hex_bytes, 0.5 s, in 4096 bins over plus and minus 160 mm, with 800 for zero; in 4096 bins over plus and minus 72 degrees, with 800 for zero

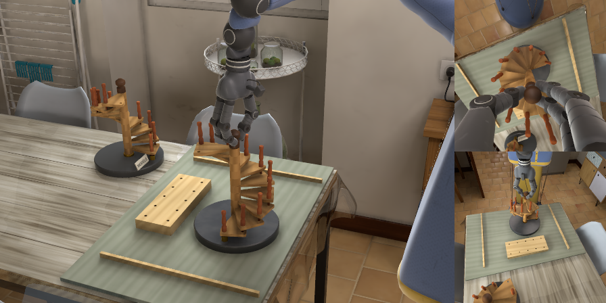R -1 688 1408, -6 100 -2, -75 -6 -66, 14, tips 0 -18 176, 15 18 177, -15 17 178. Base. Camera 1735, -1 46 89, 100 3 0

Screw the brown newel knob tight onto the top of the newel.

81D8097FD8207ADD03FFF800800800800800800800800800800800800
